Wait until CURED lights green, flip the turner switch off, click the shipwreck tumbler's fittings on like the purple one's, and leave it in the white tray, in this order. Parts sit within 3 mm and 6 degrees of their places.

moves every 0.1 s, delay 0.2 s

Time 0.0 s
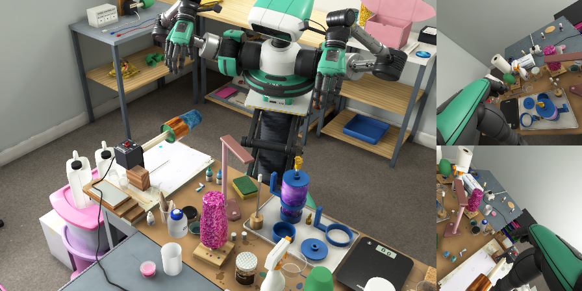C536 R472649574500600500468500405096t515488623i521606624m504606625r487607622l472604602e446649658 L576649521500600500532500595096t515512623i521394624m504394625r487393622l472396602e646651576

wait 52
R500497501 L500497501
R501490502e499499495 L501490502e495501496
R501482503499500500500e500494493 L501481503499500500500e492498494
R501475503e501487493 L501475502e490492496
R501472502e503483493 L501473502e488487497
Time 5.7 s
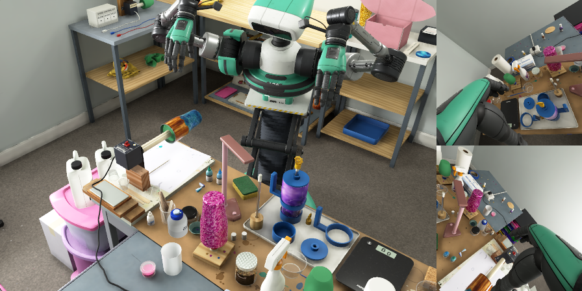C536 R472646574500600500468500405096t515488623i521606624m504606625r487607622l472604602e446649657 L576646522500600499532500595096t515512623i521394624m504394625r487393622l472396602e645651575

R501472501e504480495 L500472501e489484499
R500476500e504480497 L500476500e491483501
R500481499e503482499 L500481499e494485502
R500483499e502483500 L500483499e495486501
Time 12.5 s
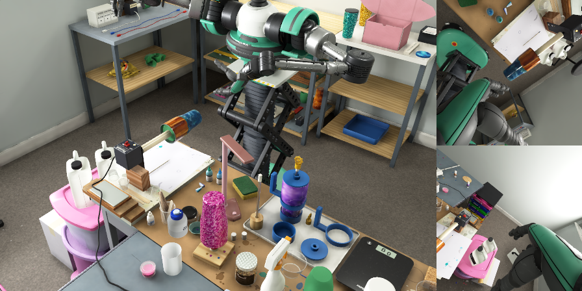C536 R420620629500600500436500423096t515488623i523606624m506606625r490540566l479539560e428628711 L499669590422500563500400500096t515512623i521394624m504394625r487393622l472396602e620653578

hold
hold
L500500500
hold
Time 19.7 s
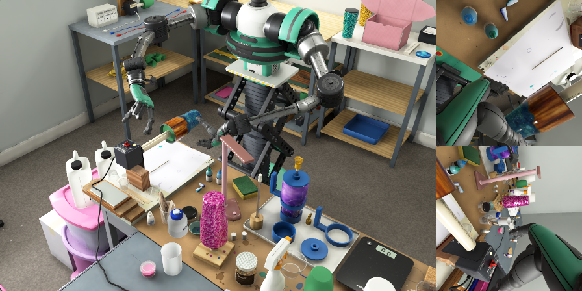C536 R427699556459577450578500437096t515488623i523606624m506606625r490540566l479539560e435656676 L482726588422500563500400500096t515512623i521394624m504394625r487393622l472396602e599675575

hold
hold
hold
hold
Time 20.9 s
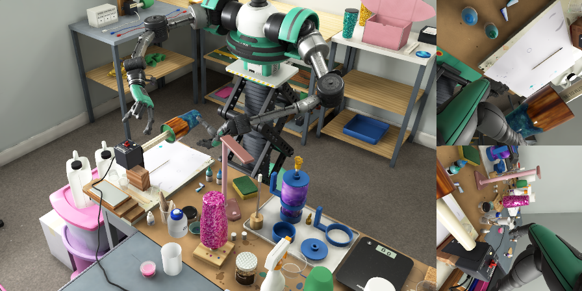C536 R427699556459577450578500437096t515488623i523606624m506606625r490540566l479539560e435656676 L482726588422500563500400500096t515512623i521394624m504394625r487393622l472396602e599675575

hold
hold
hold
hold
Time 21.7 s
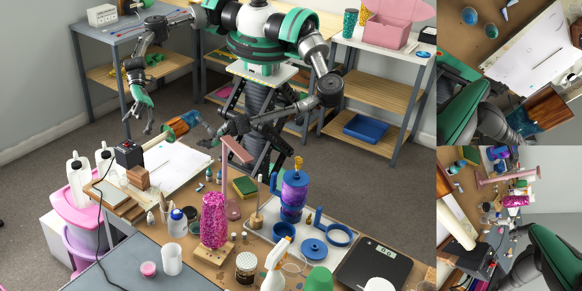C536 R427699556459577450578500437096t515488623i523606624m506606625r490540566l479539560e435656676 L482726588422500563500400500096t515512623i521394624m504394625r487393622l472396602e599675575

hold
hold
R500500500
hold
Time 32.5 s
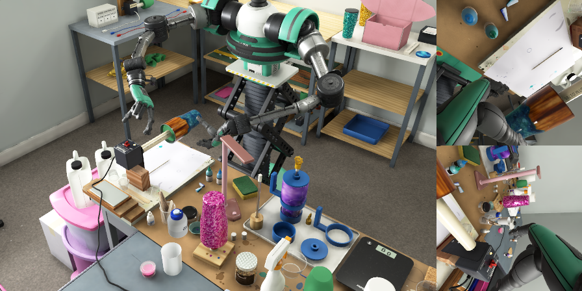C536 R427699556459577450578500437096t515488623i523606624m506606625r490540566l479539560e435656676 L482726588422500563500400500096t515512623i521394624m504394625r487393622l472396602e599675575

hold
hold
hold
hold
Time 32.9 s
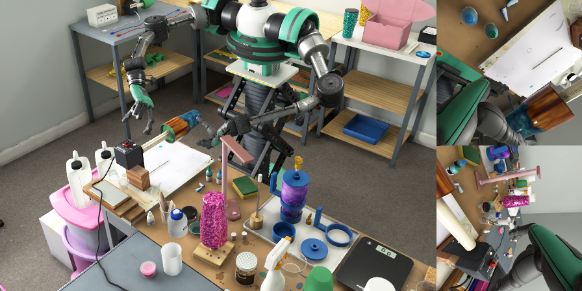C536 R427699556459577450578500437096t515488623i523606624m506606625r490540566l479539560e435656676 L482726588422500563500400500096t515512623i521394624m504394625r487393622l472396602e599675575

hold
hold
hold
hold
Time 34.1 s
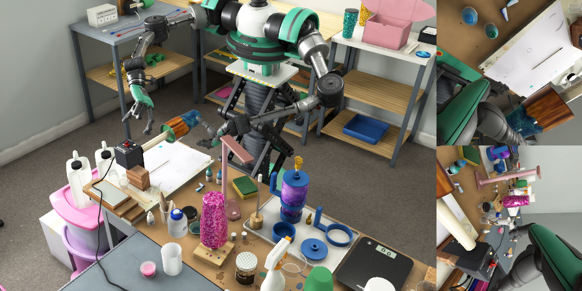C536 R427699556459577450578500437096t515488623i523606624m506606625r490540566l479539560e435656676 L482726588422500563500400500096t515512623i521394624m504394625r487393622l472396602e599675575

hold
hold
hold
hold
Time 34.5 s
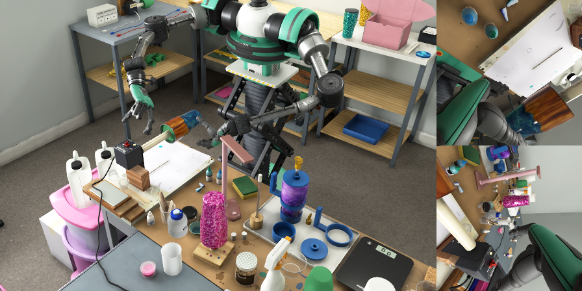C536 R427699556459577450578500437096t515488623i523606624m506606625r490540566l479539560e435656676 L482726588422500563500400500096t515512623i521394624m504394625r487393622l472396602e599675575

hold
hold
hold
hold
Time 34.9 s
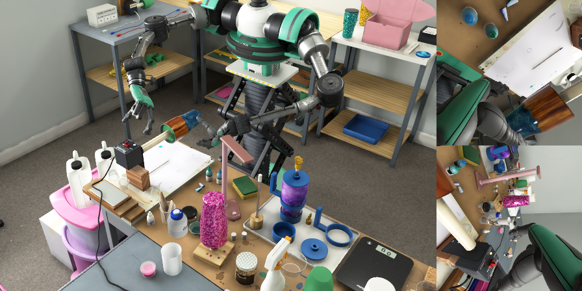C536 R427699556459577450578500437096t515488623i523606624m506606625r490540566l479539560e435656676 L482726588422500563500400500096t515512623i521394624m504394625r487393622l472396602e599675575

hold
hold
hold
hold
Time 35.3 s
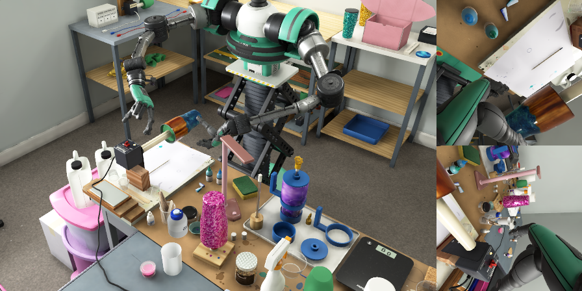C536 R427699556459577450578500437096t515488623i523606624m506606625r490540566l479539560e435656676 L482726588422500563500400500096t515512623i521394624m504394625r487393622l472396602e599675575

hold
hold
hold
hold
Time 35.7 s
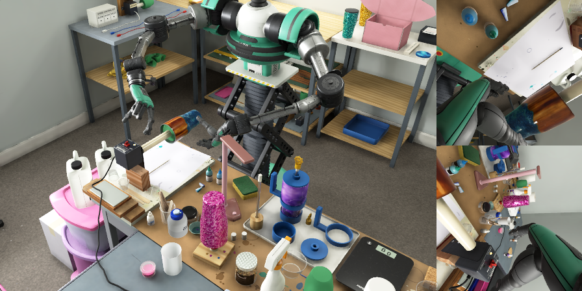C536 R427699556459577450578500437096t515488623i523606624m506606625r490540566l479539560e435656676 L482726588422500563500400500096t515512623i521394624m504394625r487393622l472396602e599675575

hold
hold
hold
hold
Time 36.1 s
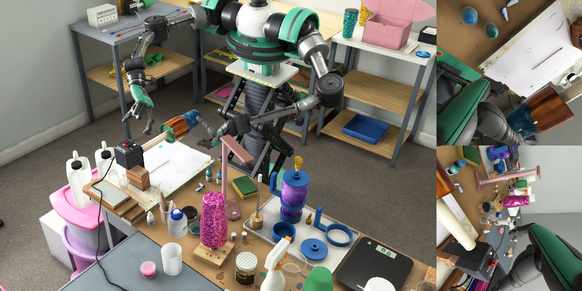C536 R427699556459577450578500437096t515488623i523606624m506606625r490540566l479539560e435656676 L482726588422500563500400500096t515512623i521394624m504394625r487393622l472396602e599675575

hold
hold
hold
hold
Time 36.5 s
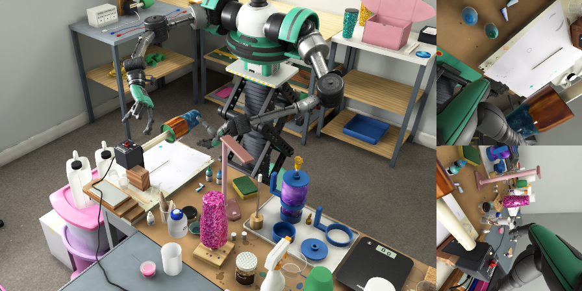C536 R427699556459577450578500437096t515488623i523606624m506606625r490540566l479539560e435656676 L482726588422500563500400500096t515512623i521394624m504394625r487393622l472396602e599675575

hold
hold
hold
hold
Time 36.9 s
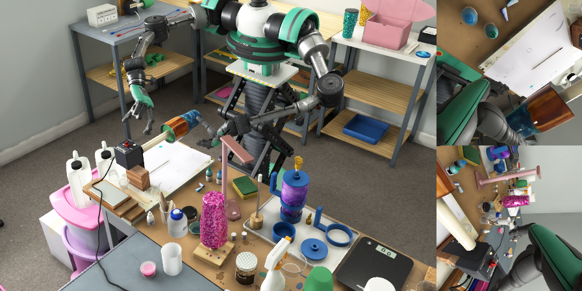C536 R427699556459577450578500437096t515488623i523606624m506606625r490540566l479539560e435656676 L482726588422500563500400500096t515512623i521394624m504394625r487393622l472396602e599675575

hold
hold
hold
hold
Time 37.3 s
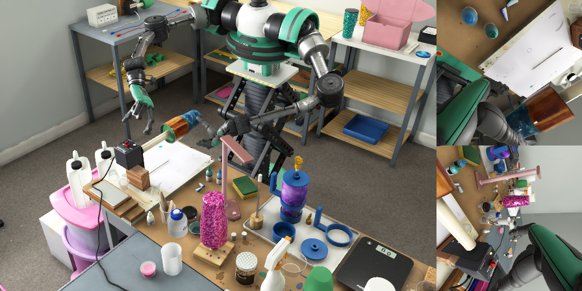C536 R427699556459577450578500437096t515488623i523606624m506606625r490540566l479539560e435656676 L482726588422500563500400500096t515512623i521394624m504394625r487393622l472396602e599675575

hold
hold
hold
hold
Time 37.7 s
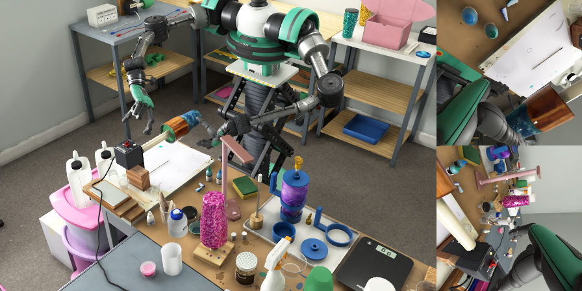C536 R427699556459577450578500437096t515488623i523606624m506606625r490540566l479539560e435656676 L482726588422500563500400500096t515512623i521394624m504394625r487393622l472396602e599675575

hold
hold
hold
hold
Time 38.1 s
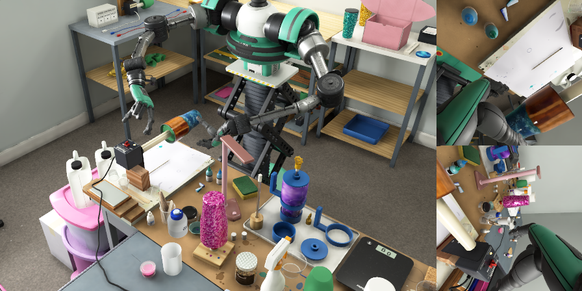C536 R427699556459577450578500437096t515488623i523606624m506606625r490540566l479539560e435656676 L482726588422500563500400500096t515512623i521394624m504394625r487393622l472396602e599675575

hold
hold
hold
hold
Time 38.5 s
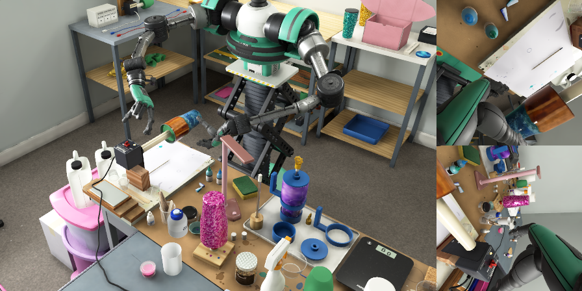C536 R427699556459577450578500437096t515488623i523606624m506606625r490540566l479539560e435656676 L482726588422500563500400500096t515512623i521394624m504394625r487393622l472396602e599675575

hold
hold
hold
hold
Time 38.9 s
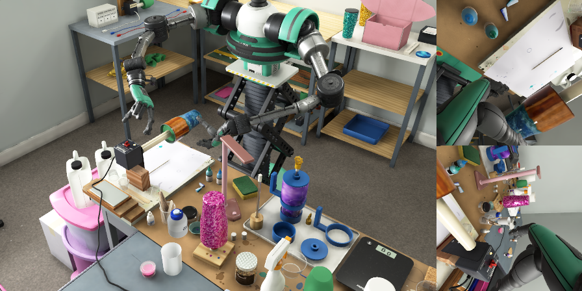C536 R427699556459577450578500437096t515488623i523606624m506606625r490540566l479539560e435656676 L482726588422500563500400500096t515512623i521394624m504394625r487393622l472396602e599675575

hold
hold
hold
hold
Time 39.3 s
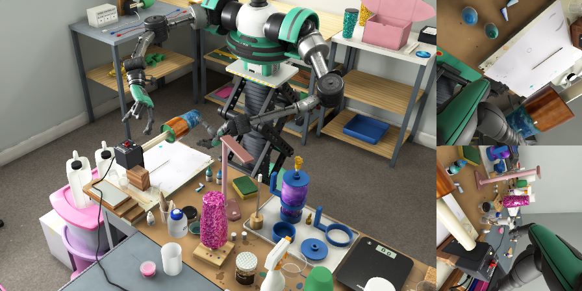C536 R427699556459577450578500437096t515488623i523606624m506606625r490540566l479539560e435656676 L482726588422500563500400500096t515512623i521394624m504394625r487393622l472396602e599675575

hold
hold
hold
hold
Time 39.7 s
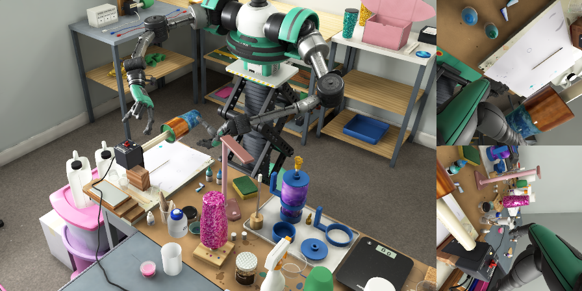C536 R427699556459577450578500437096t515488623i523606624m506606625r490540566l479539560e435656676 L482726588422500563500400500096t515512623i521394624m504394625r487393622l472396602e599675575

hold
hold
hold
hold
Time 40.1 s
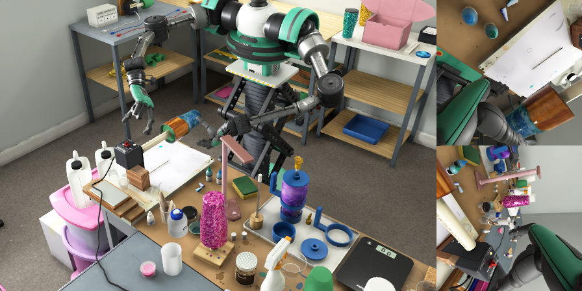C536 R427699556459577450578500437096t515488623i523606624m506606625r490540566l479539560e435656676 L482726588422500563500400500096t515512623i521394624m504394625r487393622l472396602e599675575

hold
hold
hold
hold
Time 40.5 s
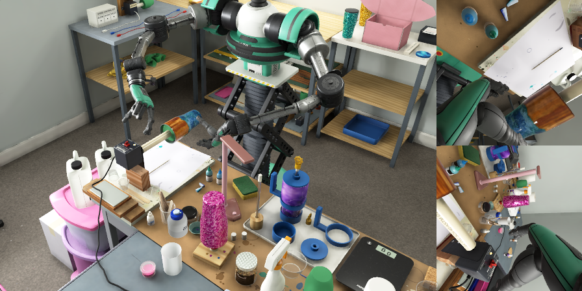C536 R427699556459577450578500437096t515488623i523606624m506606625r490540566l479539560e435656676 L482726588422500563500400500096t515512623i521394624m504394625r487393622l472396602e599675575

hold
hold
hold
hold
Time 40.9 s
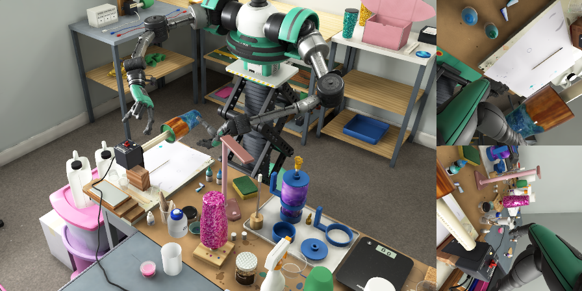C536 R427699556459577450578500437096t515488623i523606624m506606625r490540566l479539560e435656676 L482726588422500563500400500096t515512623i521394624m504394625r487393622l472396602e599675575

hold
hold
hold
hold
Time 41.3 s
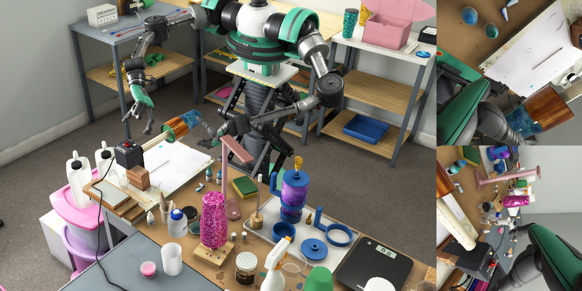C536 R427699556459577450578500437096t515488623i523606624m506606625r490540566l479539560e435656676 L482726588422500563500400500096t515512623i521394624m504394625r487393622l472396602e599675575

hold
hold
hold
hold
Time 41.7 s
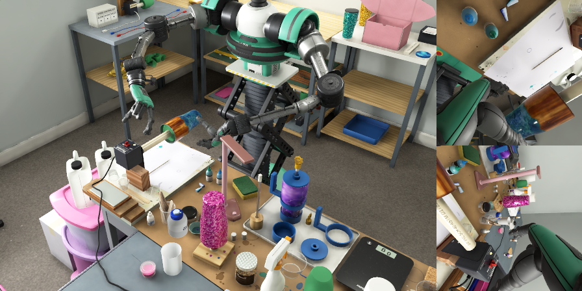C536 R427699556459577450578500437096t515488623i523606624m506606625r490540566l479539560e435656676 L482726588422500563500400500096t515512623i521394624m504394625r487393622l472396602e599675575

hold
hold
hold
hold
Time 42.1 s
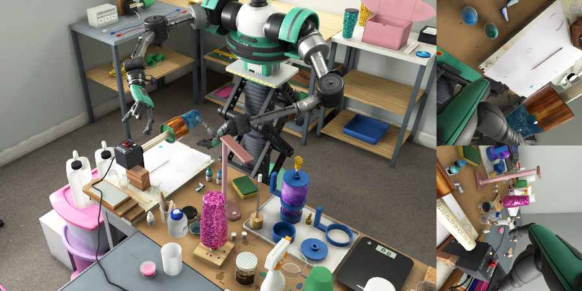C536 R427699556459577450578500437096t515488623i523606624m506606625r490540566l479539560e435656676 L482726588422500563500400500096t515512623i521394624m504394625r487393622l472396602e599675575

hold
hold
hold
hold
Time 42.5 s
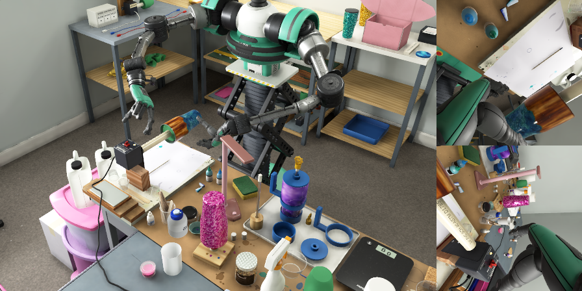C536 R427699556459577450578500437096t515488623i523606624m506606625r490540566l479539560e435656676 L482726588422500563500400500096t515512623i521394624m504394625r487393622l472396602e599675575

hold
hold
hold
hold
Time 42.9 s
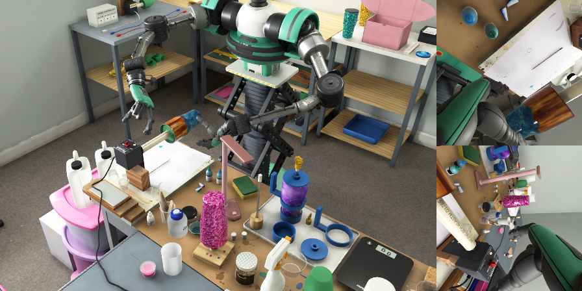C536 R427699556459577450578500437096t515488623i523606624m506606625r490540566l479539560e435656676 L482726588422500563500400500096t515512623i521394624m504394625r487393622l472396602e599675575

hold
hold
hold
hold
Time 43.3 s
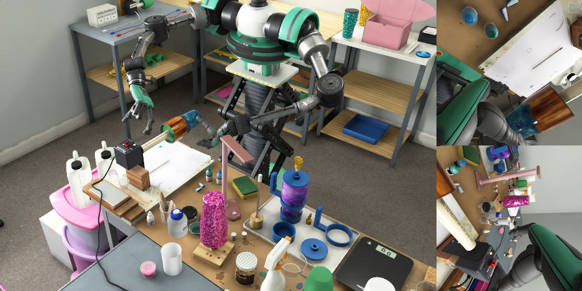C536 R427699556459577450578500437096t515488623i523606624m506606625r490540566l479539560e435656676 L482726588422500563500400500096t515512623i521394624m504394625r487393622l472396602e599675575

hold
hold
hold
hold
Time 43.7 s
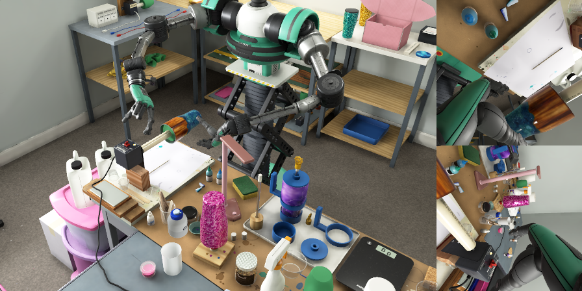C536 R427699556459577450578500437096t515488623i523606624m506606625r490540566l479539560e435656676 L482726588422500563500400500096t515512623i521394624m504394625r487393622l472396602e599675575

hold
hold
hold
hold
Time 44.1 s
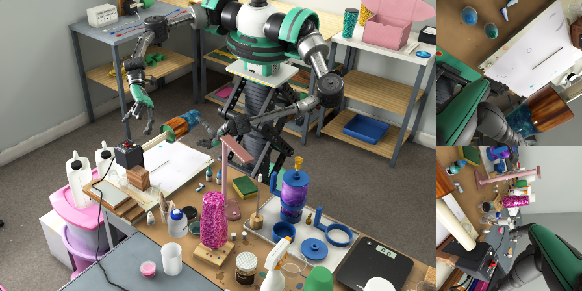C536 R427699556459577450578500437096t515488623i523606624m506606625r490540566l479539560e435656676 L482726588422500563500400500096t515512623i521394624m504394625r487393622l472396602e599675575

hold
hold
hold
hold
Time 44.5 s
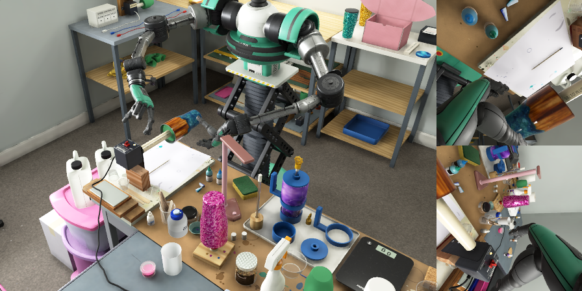C536 R427699556459577450578500437096t515488623i523606624m506606625r490540566l479539560e435656676 L482726588422500563500400500096t515512623i521394624m504394625r487393622l472396602e599675575

hold
hold
hold
hold
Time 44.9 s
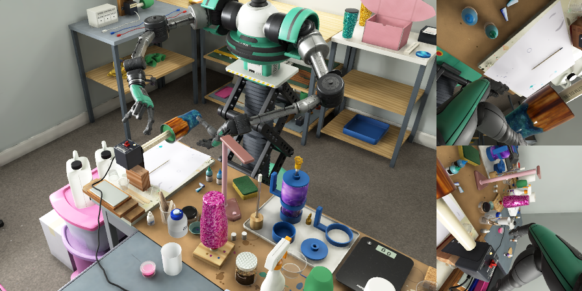C536 R427699556459577450578500437096t515488623i523606624m506606625r490540566l479539560e435656676 L482726588422500563500400500096t515512623i521394624m504394625r487393622l472396602e599675575

hold
hold
hold
hold
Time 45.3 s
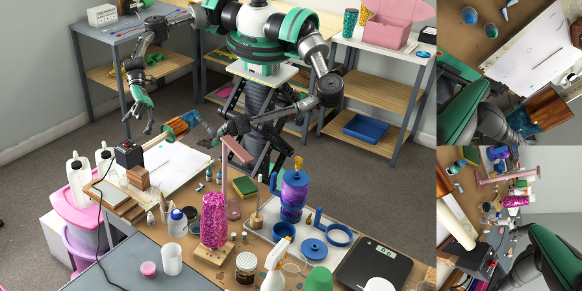C536 R427699556459577450578500437096t515488623i523606624m506606625r490540566l479539560e435656676 L482726588422500563500400500096t515512623i521394624m504394625r487393622l472396602e599675575

hold
hold
hold
hold
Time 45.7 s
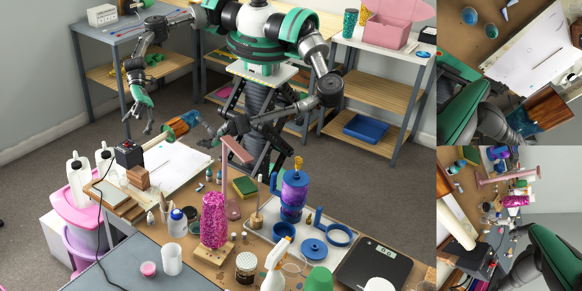C536 R427699556459577450578500437096t515488623i523606624m506606625r490540566l479539560e435656676 L482726588422500563500400500096t515512623i521394624m504394625r487393622l472396602e599675575

hold
hold
hold
hold
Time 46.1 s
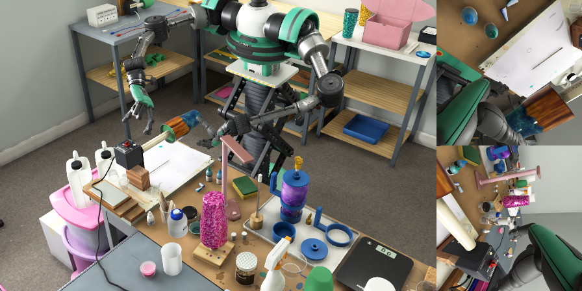C536 R427699556459577450578500437096t515488623i523606624m506606625r490540566l479539560e435656676 L482726588422500563500400500096t515512623i521394624m504394625r487393622l472396602e599675575

hold
hold
hold
hold
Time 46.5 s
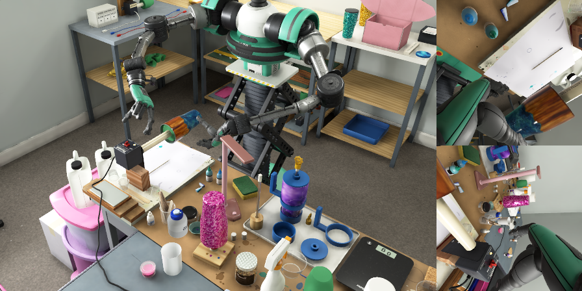C536 R427699556459577450578500437096t515488623i523606624m506606625r490540566l479539560e435656676 L482726588422500563500400500096t515512623i521394624m504394625r487393622l472396602e599675575

hold
hold
hold
hold
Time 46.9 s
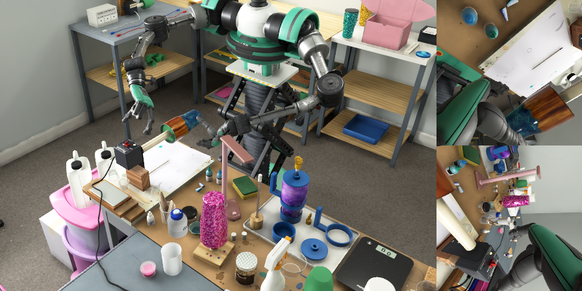C536 R427699556459577450578500437096t515488623i523606624m506606625r490540566l479539560e435656676 L482726588422500563500400500096t515512623i521394624m504394625r487393622l472396602e599675575

hold
hold
hold
hold
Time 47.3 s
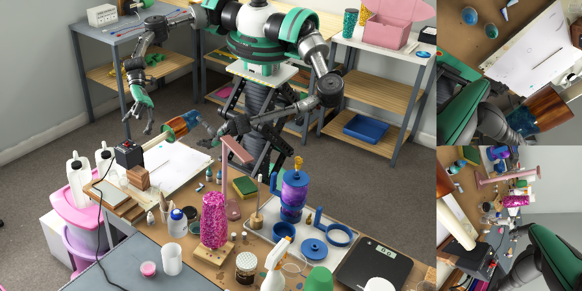C536 R427699556459577450578500437096t515488623i523606624m506606625r490540566l479539560e435656676 L482726588422500563500400500096t515512623i521394624m504394625r487393622l472396602e599675575

hold
hold
hold
hold
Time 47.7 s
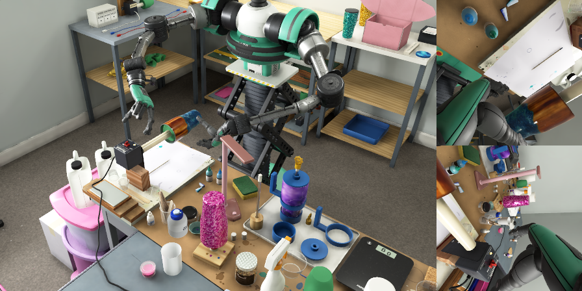C536 R427699556459577450578500437096t515488623i523606624m506606625r490540566l479539560e435656676 L482726588422500563500400500096t515512623i521394624m504394625r487393622l472396602e599675575

hold
hold
hold
hold
